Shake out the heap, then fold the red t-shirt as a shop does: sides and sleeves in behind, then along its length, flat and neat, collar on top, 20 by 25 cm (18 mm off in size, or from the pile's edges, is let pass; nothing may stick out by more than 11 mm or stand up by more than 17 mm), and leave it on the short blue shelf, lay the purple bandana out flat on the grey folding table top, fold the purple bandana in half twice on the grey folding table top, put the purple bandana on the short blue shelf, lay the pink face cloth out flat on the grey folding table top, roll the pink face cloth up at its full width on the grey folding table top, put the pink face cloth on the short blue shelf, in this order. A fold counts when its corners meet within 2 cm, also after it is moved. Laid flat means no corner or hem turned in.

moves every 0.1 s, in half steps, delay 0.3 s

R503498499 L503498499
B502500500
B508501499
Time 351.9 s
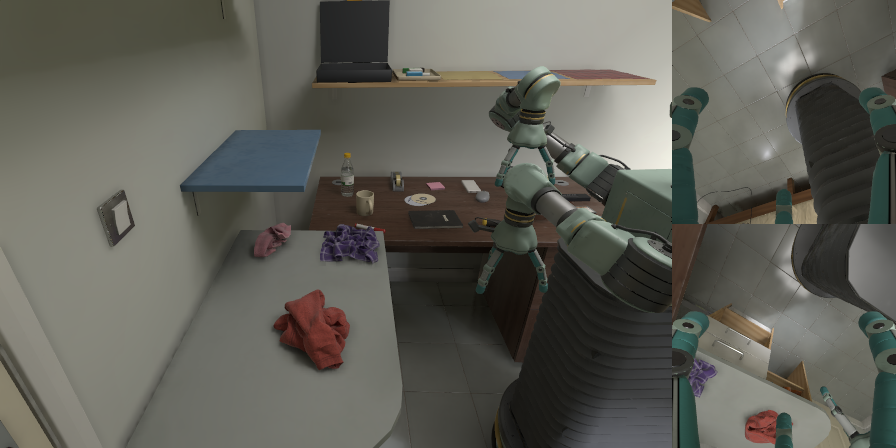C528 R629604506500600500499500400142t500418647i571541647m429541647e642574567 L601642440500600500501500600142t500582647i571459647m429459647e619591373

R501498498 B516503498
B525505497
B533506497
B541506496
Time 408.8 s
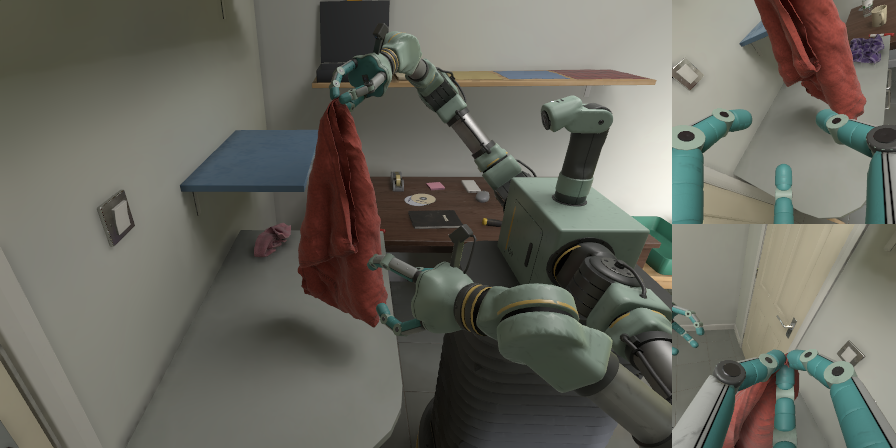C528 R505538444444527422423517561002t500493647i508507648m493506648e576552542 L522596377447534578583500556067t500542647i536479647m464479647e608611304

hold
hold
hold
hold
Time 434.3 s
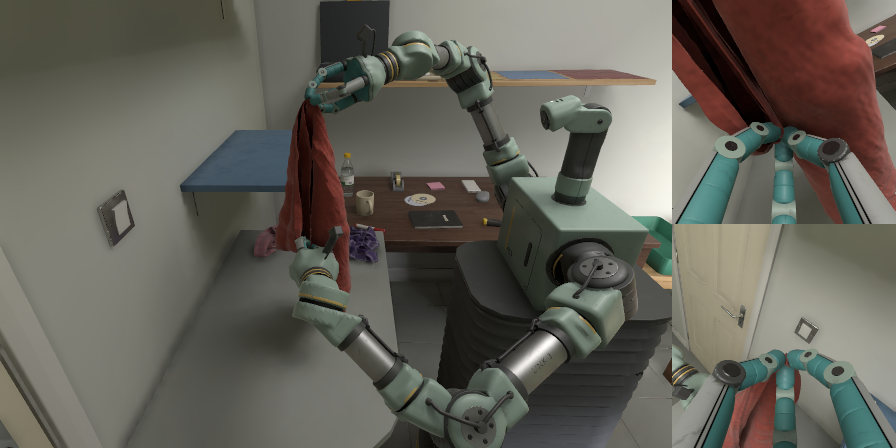C528 R492538444416526453456517588002t500493647i508507648m493506648e589536524 L487615432487517598599500513000t500505648i510494649m494497649e549639347

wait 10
R504498509502498501500 L505490491498498499500
R507500517503494499500 L507480479496494500500
R507504529505490498500 L512466461494490499500
R509506537506488497500 L516454450492486498500
R511510542508486498500 L518446442490482497500
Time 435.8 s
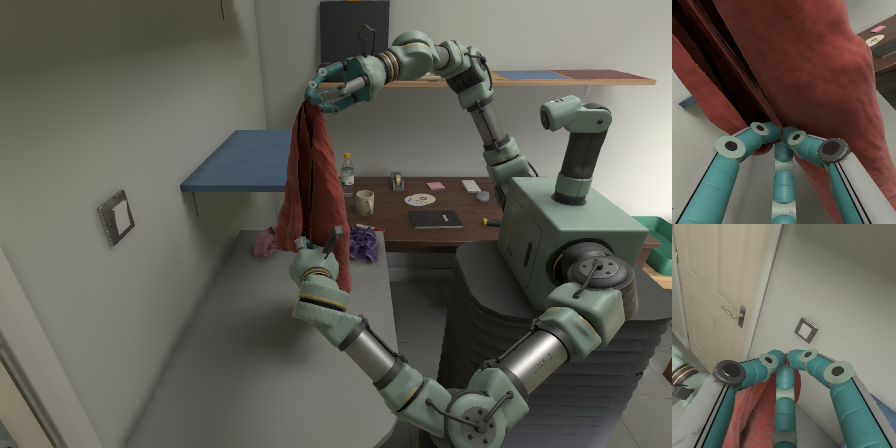C528 R492538444416526453456517588002t500493647i508507648m493506648e589536524 L487615432487517598599500513000t500505648i510494649m494497649e549639347

R513510543508486498500 L519442440490482497500
R514512542508484498500 L523440442489482499500
R514514542508484498500 L523438444489482499500
R514516542508484498500 L525434450488480498500
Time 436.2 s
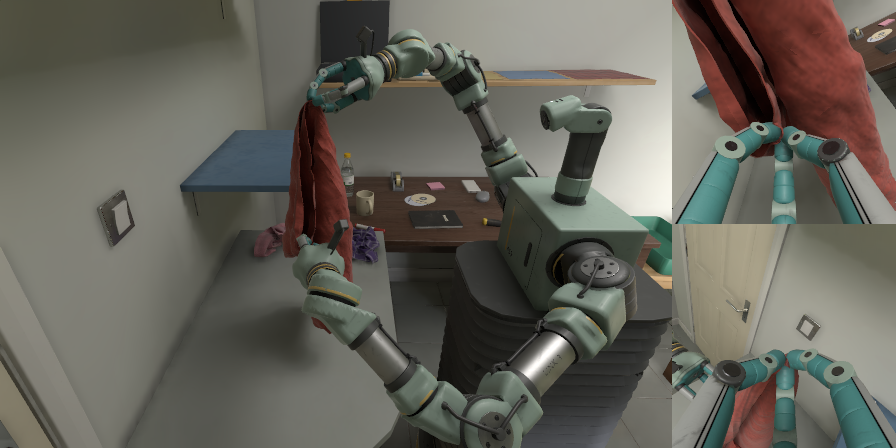C528 R493540449419529449451514586002t500493647i508507648m493506648e587540531 L488609424480521596598499520000t500505648i510494649m494497649e552634340

R515516540509484496500 L523432453489480496500
R516516541509484496500 L525430459489480496500
R516518541509484496500 L525428463489480496500
R516520541511484497500 L526424469489480496500
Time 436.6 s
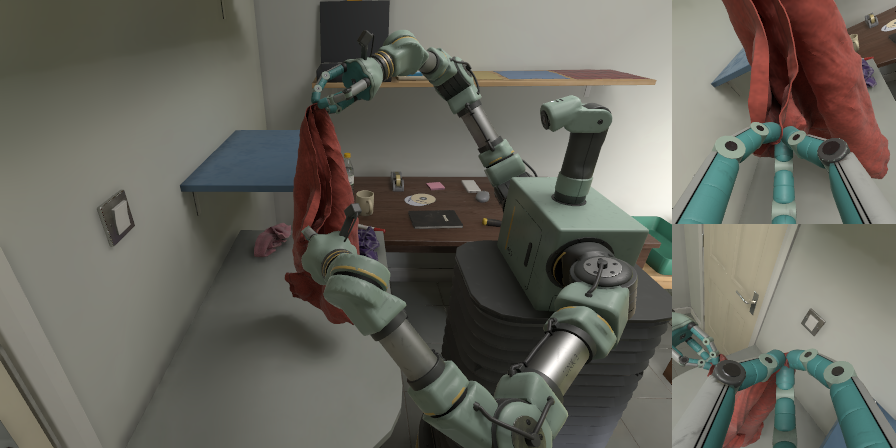C528 R495543456425533443443511582002t500493647i508507648m493506648e585545539 L491599414470528591595500531000t500505648i510494649m494497649e556626332

R519524540511486497500 L529422472489480494500
R520524538513486498500 L530420475488480493500
R520528538511486497500 L530420478488480493500
R522528535511486497500 L529418480488480493500
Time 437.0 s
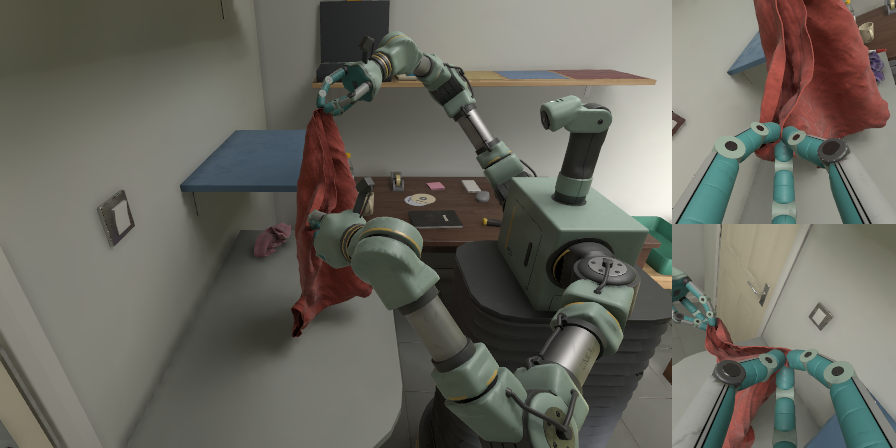C528 R498546462431538438436508577002t500493647i508507648m493506648e584550546 L494588407460534585591500542000t500505648i510494649m494497649e560616328

R522530535511486497500 L529420484489480494500
R521530532511488497500 L530418487489482494500
R520530529511488497500 L530420491489482494500
R519524524511490497500 L526430494492484493500
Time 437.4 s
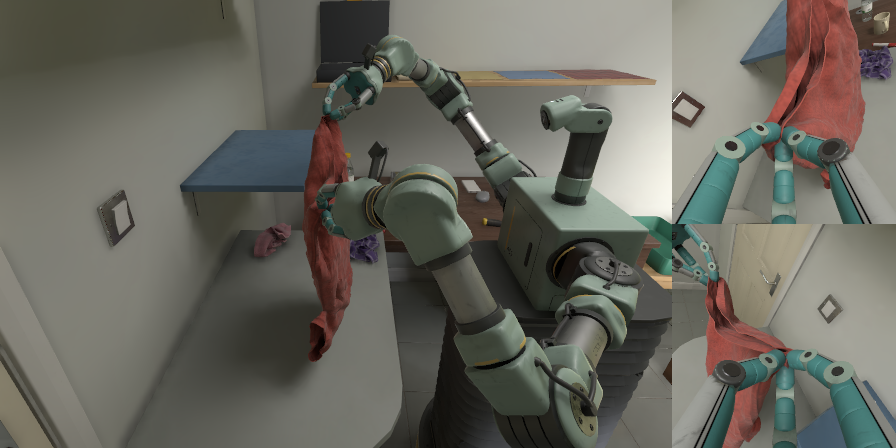C528 R500550468436543436431504572002t500493647i508507648m493506648e584554552 L498576402453541578586500551000t500505648i510494649m494497649e561604328

R517520519508492498500 L522444498493488496500
L514466499
hold
hold
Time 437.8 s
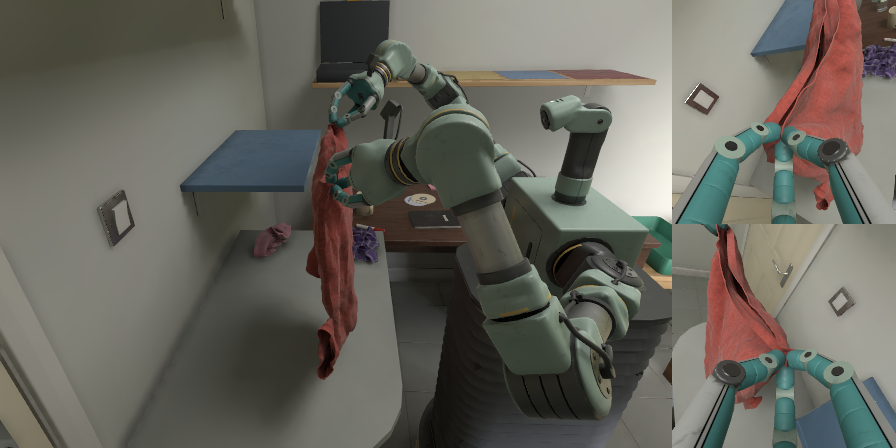C528 R504557473442548434425501566002t500493648i507507648m493506648e584557556 L503562400446548569579500561000t500505648i510494649m494497649e563591330

L502498501500500500500
hold
hold
hold
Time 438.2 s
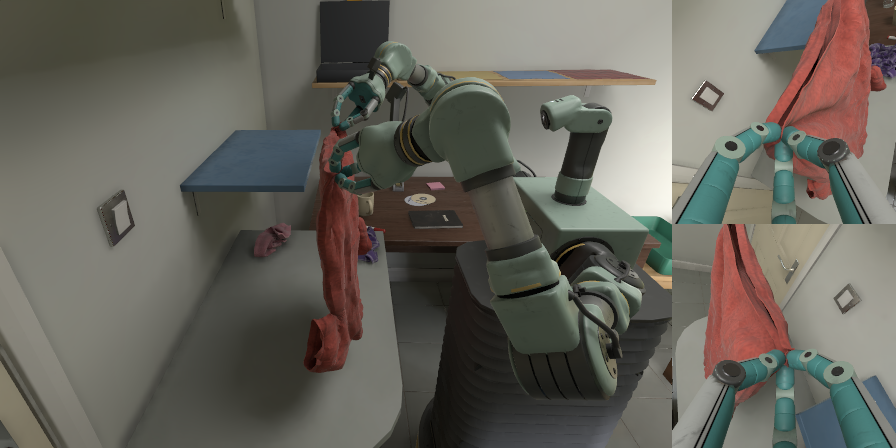C528 R505558474444550434424500565002t500493648i507507648m493506648e585558558 L504558399445550567577500563000t500505648i510494649m494497649e564587331

hold
hold
hold
hold
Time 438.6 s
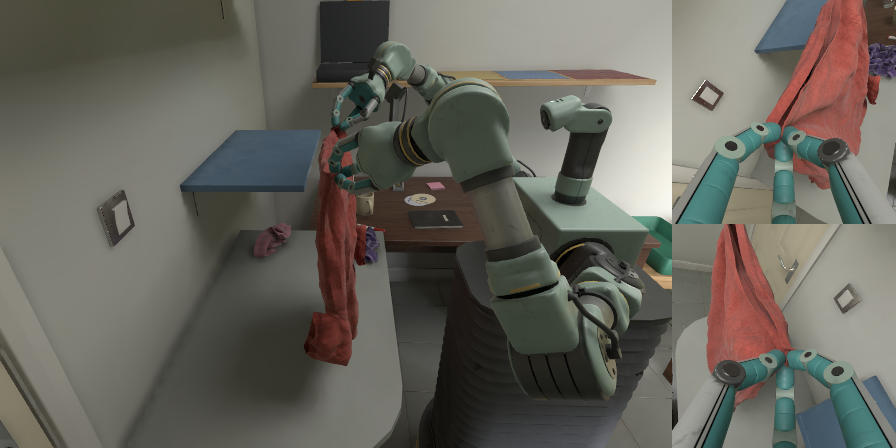C528 R505558474444550434424500565002t500493648i507507648m493506648e585558557 L504558399445550567577500563000t500505648i510494649m494497649e563587331

R503498499
hold
hold
hold
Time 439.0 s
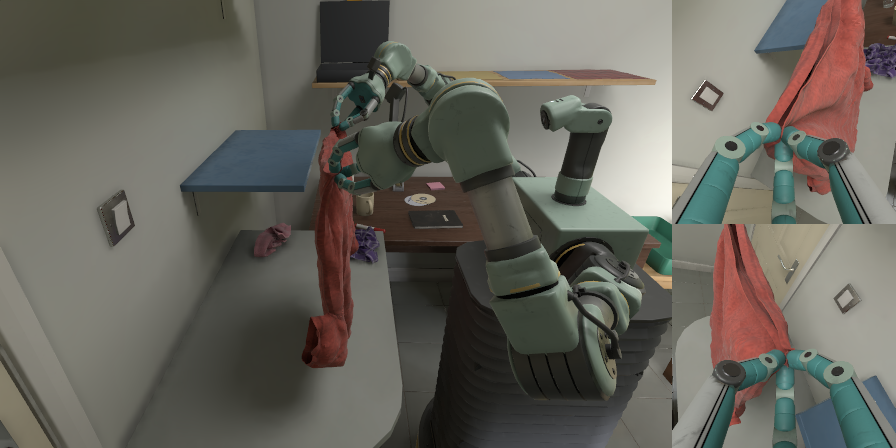C528 R505558474444550434424500565002t500493648i507507648m493506648e585558557 L504558399445550567577500563000t500505648i510494649m494497649e563587331

R504498502
hold
hold
hold
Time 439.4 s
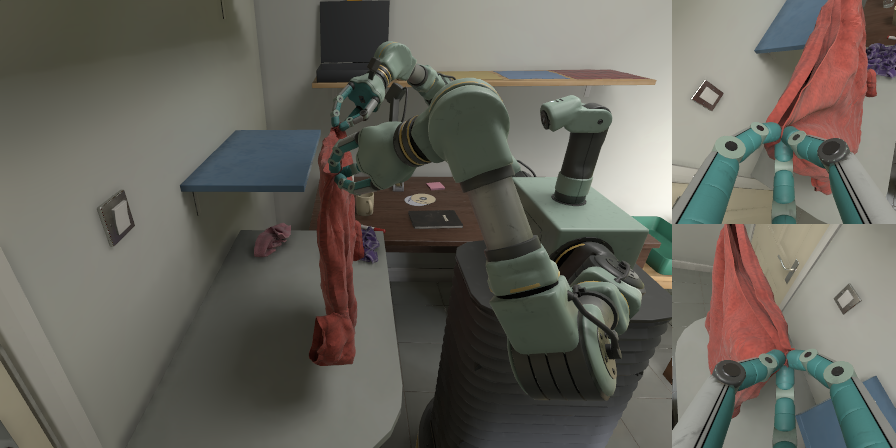C528 R505558474444550434424500565002t500493648i507507648m493506648e584558557 L504558399445550567577500563000t500505648i510494649m494497649e563587331

hold
hold
hold
hold
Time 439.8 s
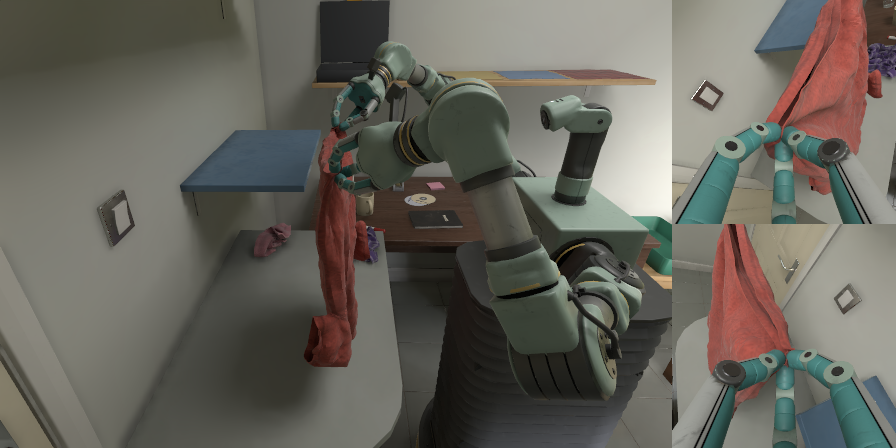C528 R505558474444550434424500565002t500493648i507507648m493506648e585558557 L504558399445550567577500563000t500505648i510494649m494497649e563587331

hold
hold
hold
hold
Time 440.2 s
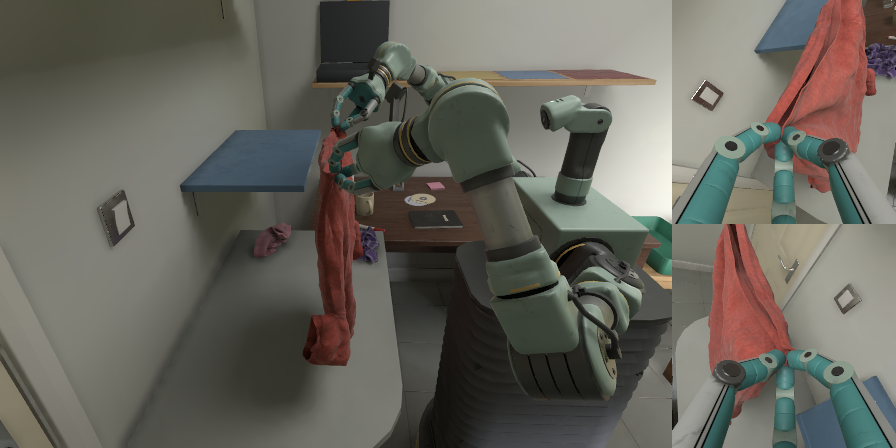C528 R505558474444550434424500565002t500493648i507507648m493506648e585558557 L504558399445550567577500563000t500505648i510494649m494497649e563587331

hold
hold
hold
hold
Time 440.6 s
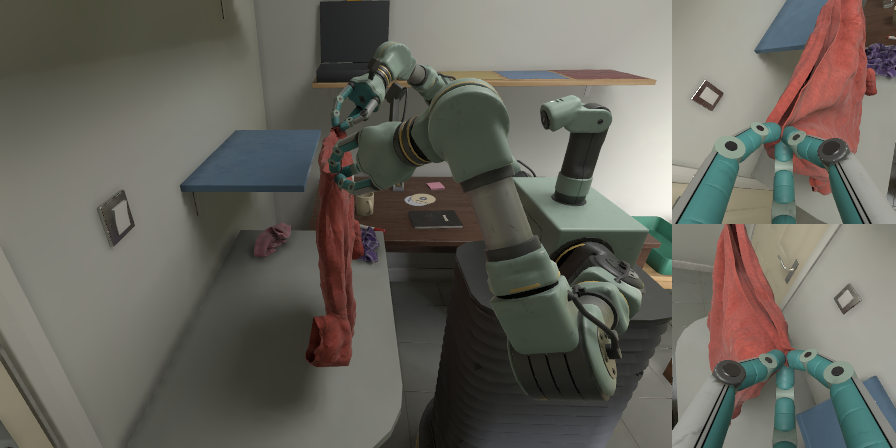C528 R505558474444550434424500565002t500493648i507507648m493506648e585558557 L504558399445550567577500563000t500505648i510494649m494497649e563587331

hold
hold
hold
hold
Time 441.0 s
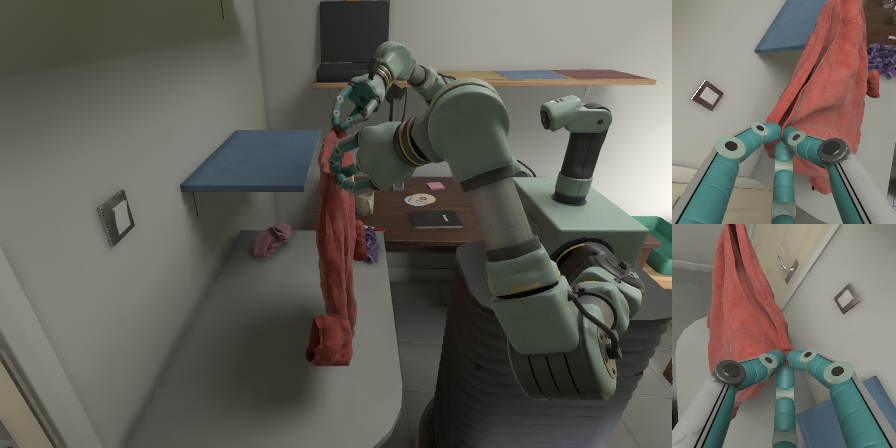C528 R505558474444550434424500565002t500493648i507507648m493506648e585558557 L504558399445550567577500563000t500505648i510494649m494497649e563587331

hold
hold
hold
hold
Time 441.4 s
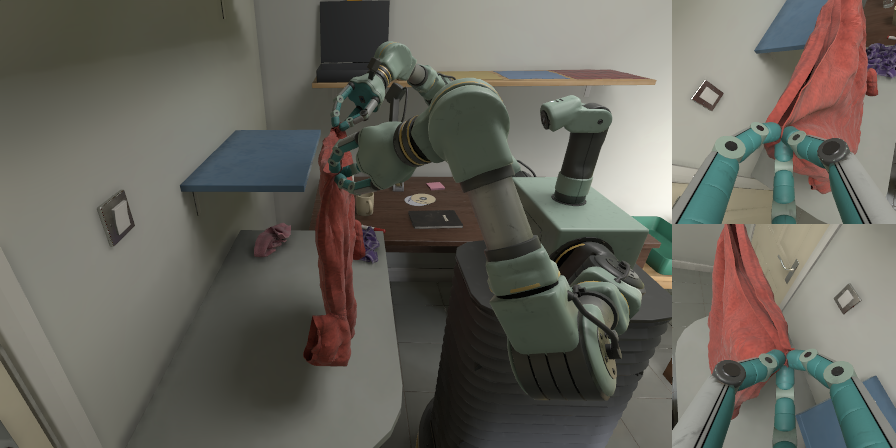C528 R505558474444550434424500565002t500493648i507507648m493506648e585558557 L504558399445550567577500563000t500505648i510494649m494497649e563587331

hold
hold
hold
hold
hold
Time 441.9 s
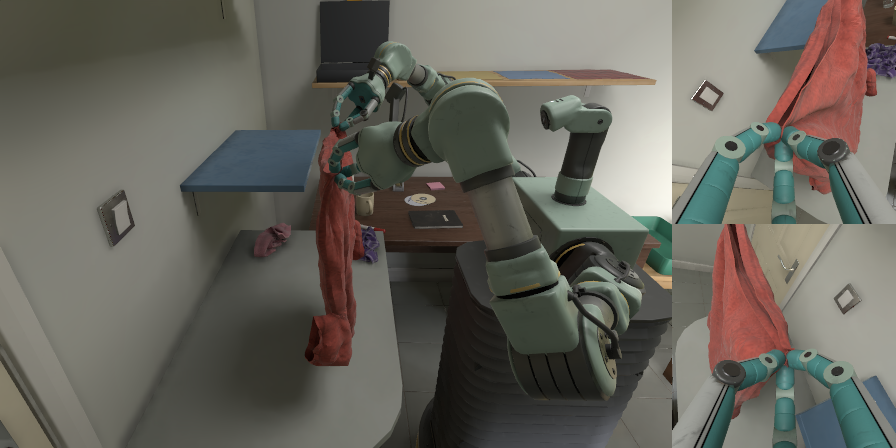C528 R505558474444550434424500565002t500493648i507507648m493506648e585558557 L504558399445550567577500563000t500505648i510494649m494497649e563587331

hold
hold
R517498498502494501500e503498499 L515496497500502500500
R532498495502490501500 L529496493498506499500
R555498491503482499500 L549498486498510499500
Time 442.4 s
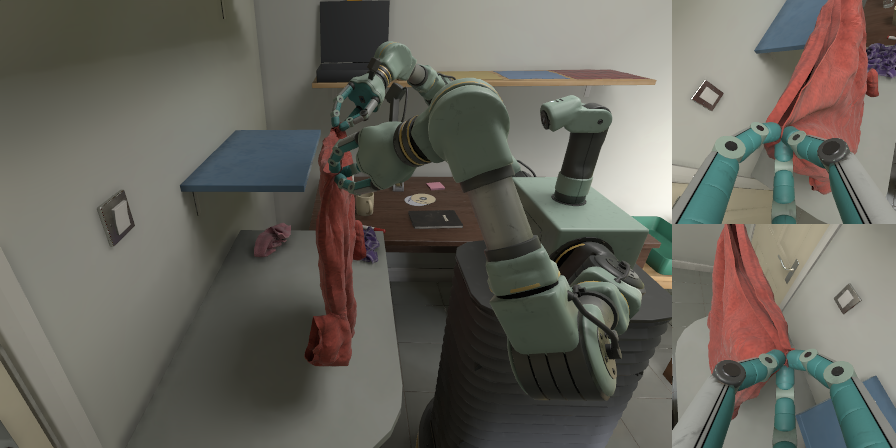C528 R505558474444550434424500565002t500493648i507507648m493506648e585558557 L504558399445550567577500563000t500505648i510494649m494497649e563587331

R572498489503476499500 L562500482496514498500
R583502486504470497500 L569502478496516498500
R585506487504468497500 L571504479496518495500
R583508486506468497500 L571506479496518495500
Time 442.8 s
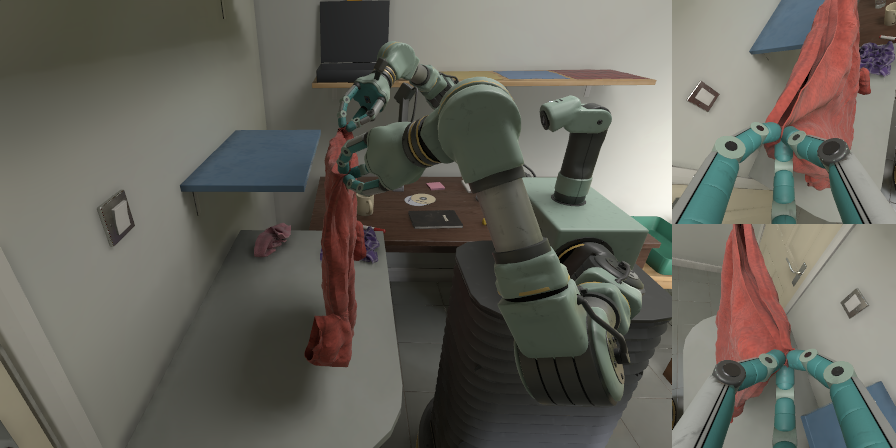C528 R509559473447551432421500562002t500493648i507507648m493506648e586558558 L507558398447551568579500561000t500505648i510494649m494497649e565587330

R582510488505468498500 L571510482496518495500
R581516485505468498500e503514515 L574514481496518498500
R579524484504470497500e503516515 L575522484496518498500
R576532487504472497500e502518517 L573532483496516498500
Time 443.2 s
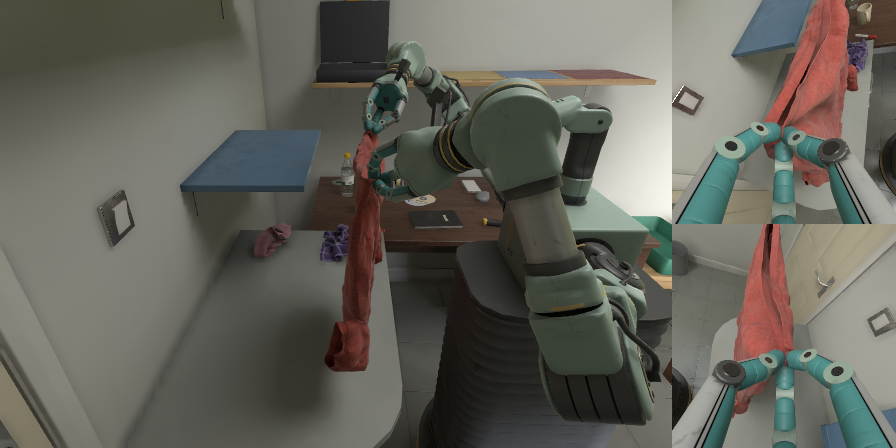C528 R524560470462553425411499545002t500493647i507507648m493506648e587560562 L520560394456553572585500552000t500505648i510494649m494497649e570588325

R571540486504474497500 L571540486496514498500
R563552489503474499500 L564550487496514498500
R556560489503476499500 L556560489496514498500
R540570494503478499500 L541570493496514498500
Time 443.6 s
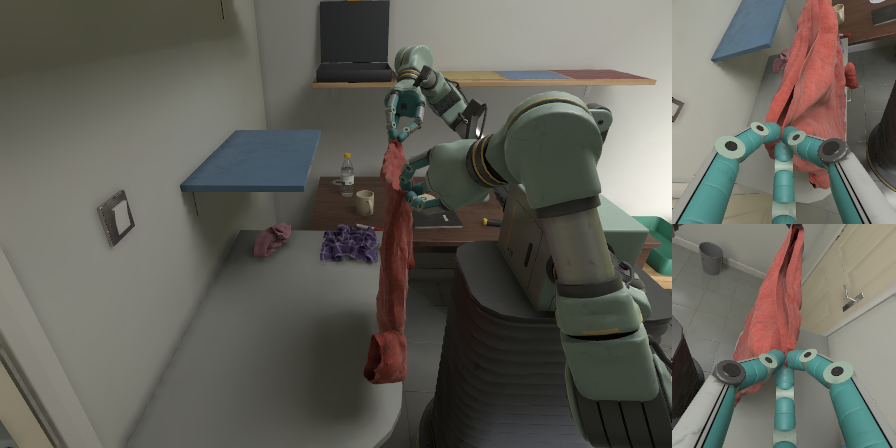C528 R536563468474555421405499531002t500493647i507507648m493506648e589563565 L531563391463555575589500545000t500505648i510494649m494497649e575592320

R524576497503482499500 L524576497496510498500
R512582500501488498500e486538517 L512580500
R504584500500492500500e490538518 L506582501
R504584502500494500500 L504584502500502500500
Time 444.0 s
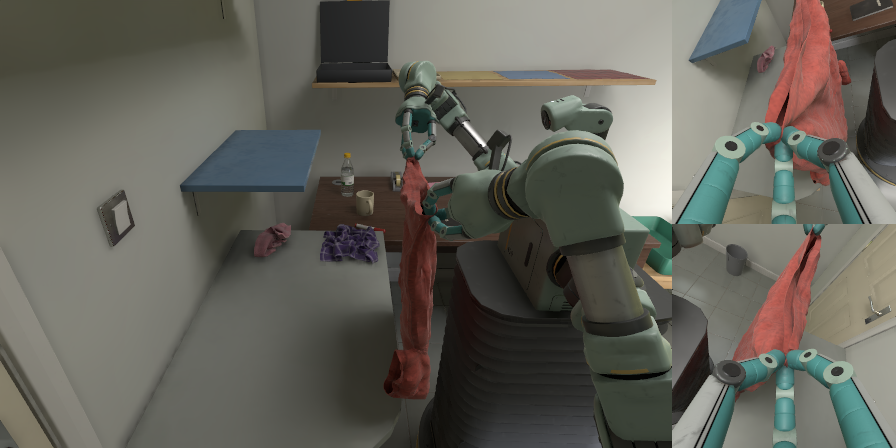C528 R546575465486557419401499516002t500493647i507507648m493505648e588568568 L541575389470557577593500537000t500505648i510494649m494497649e582599314

R504584502 L504584502
R504584502 L504584502
R501582503500498500500 L504580502
R502570501 L504570502
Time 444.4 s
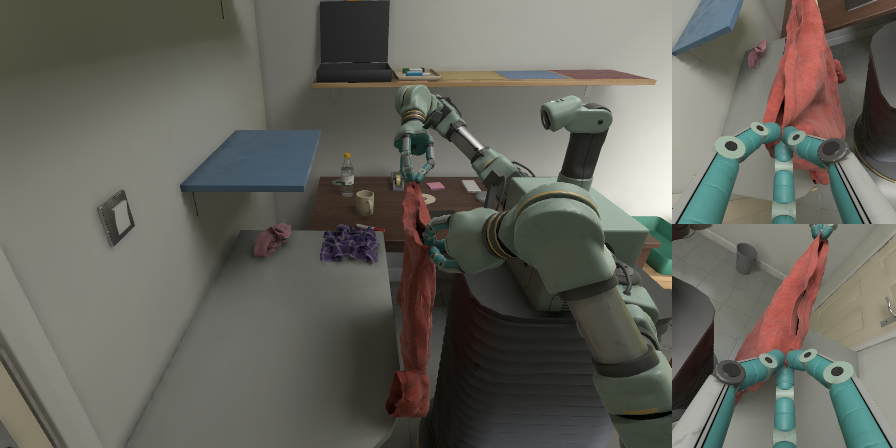C528 R547589465491557418401500511002t500493647i507507648m493505648e586575572 L542589389471557577594500535000t500505648i510494649m494497649e589607310

R502554501500498500500 L502554501
R504532502e496510503 L502532501
hold
hold
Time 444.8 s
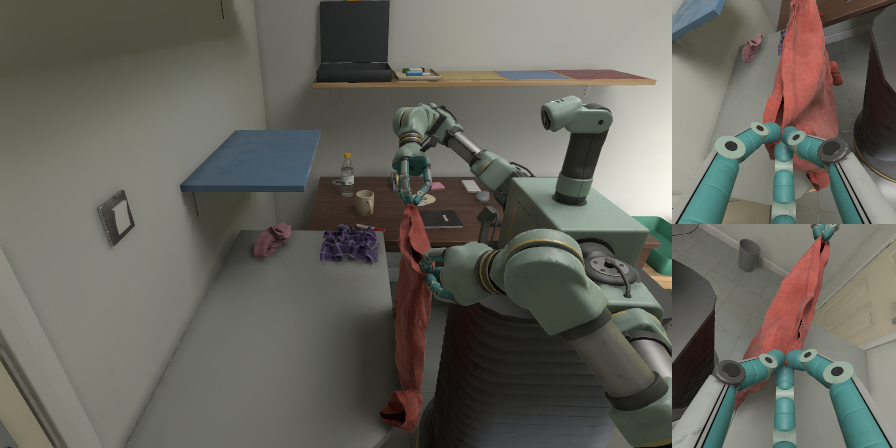C528 R547602465492557418400500510002t500493647i507507648m493505648e584582574 L542601389471557577594500535000t500505648i510494649m494497649e599612306

hold
hold
hold
hold
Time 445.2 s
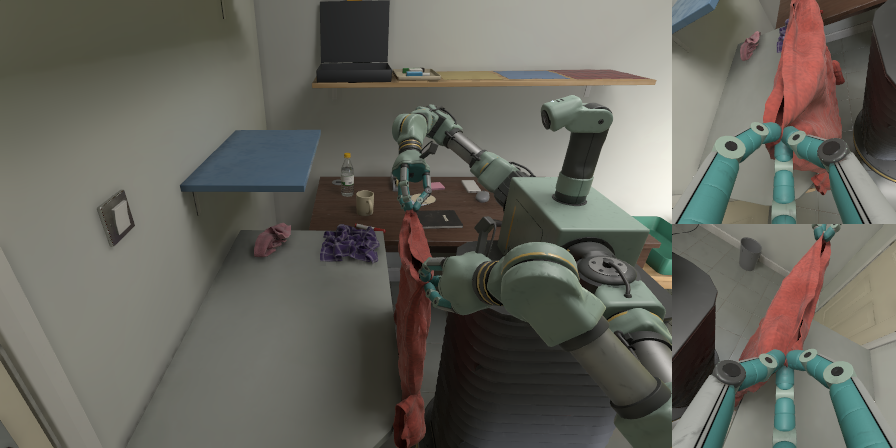C528 R547606465492557418400500509002t500493647i507507648m493505648e584583575 L542606389472557577594500535000t500505648i510494649m494497649e602612305

hold
hold
hold
hold
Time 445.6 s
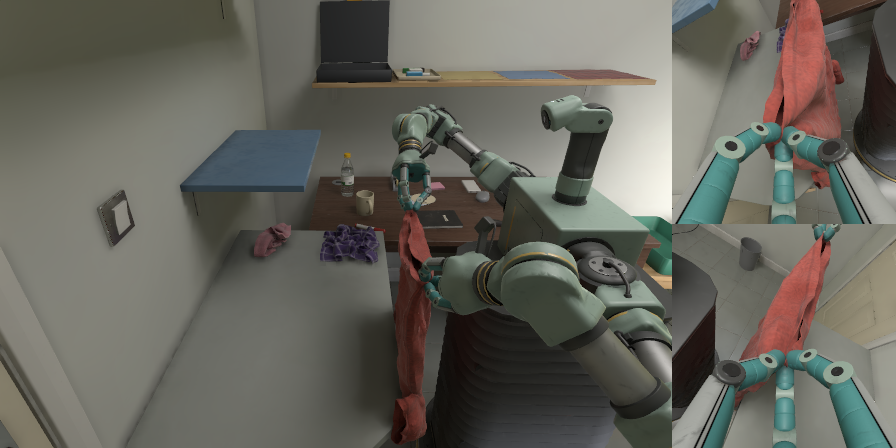C528 R547606465492557418400500509002t500493647i507507648m493505648e584583575 L542606389472557577594500535000t500505648i510494649m494497649e602612305

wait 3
R501500510 L501498510
R500502521 L501500519
R496504537 L497504535
R493508546 L494508545
R490512552 L491512550
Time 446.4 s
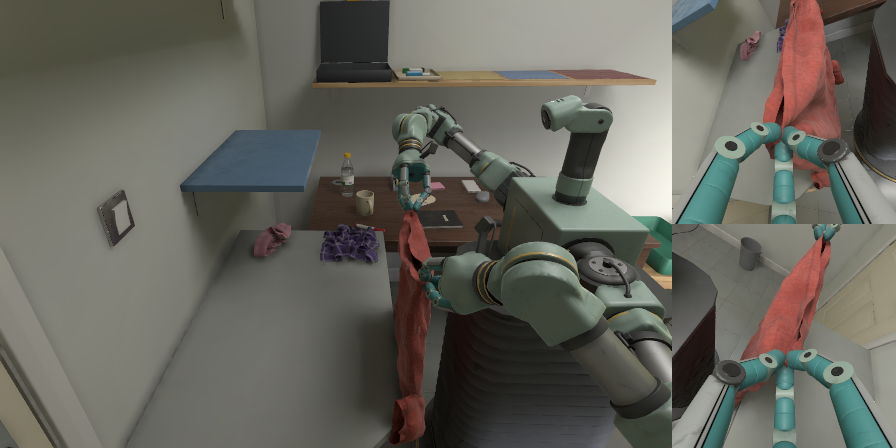C528 R547606465492557418400500509001t500493647i507507648m493505648e584583575 L542606389472557577594500535000t500505648i510494649m494497649e602612305

R488514551501500498500 L488514551
R485516549 L485518549
R481518547503502499500 L481520547
R479524543503504499500 L479524543498500499500
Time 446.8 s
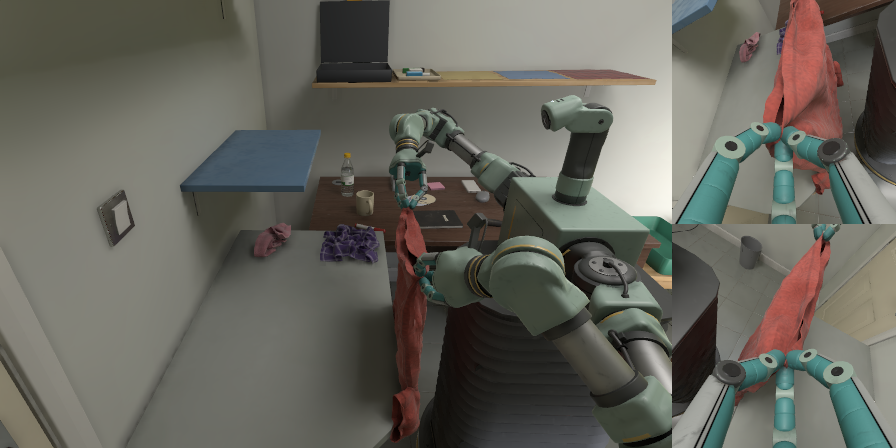C528 R546608472492557418400500509001t500493647i507507648m493505648e587587578 L541607396472557577594500535000t500505648i510494649m494497649e596613307

R476524539504508500500 L474524538496500500500
R472526535504510500500 L474526536494500499500
R471528532504510500500e508508507 L471528532
R469530528504510500500e502504501 L469530528496500498500
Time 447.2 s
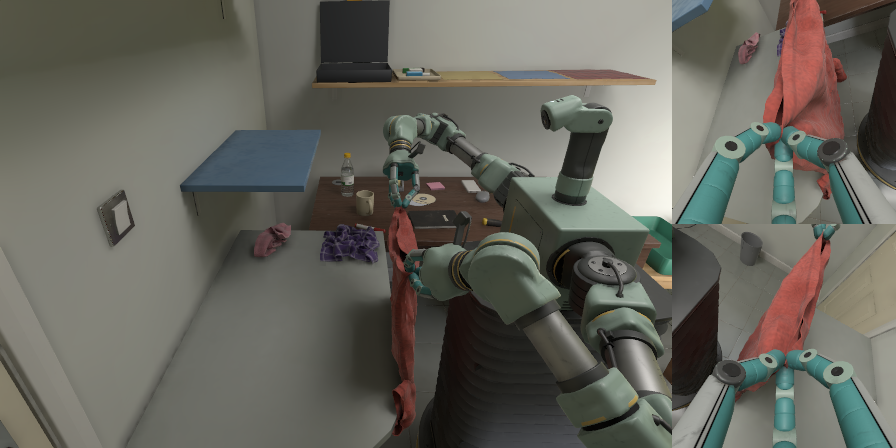C528 R543611480492558419401500510001t500493647i507507648m493505648e590591581 L538611403472557577594500535000t500505648i510494649m494497649e588614310

R467530523504510500500 L465530522496500498500
R465532515506510501500 L464532517496500498500
R463532509505510498500 L463532509496498500500
R461532504505510498500 L463534505496498500500
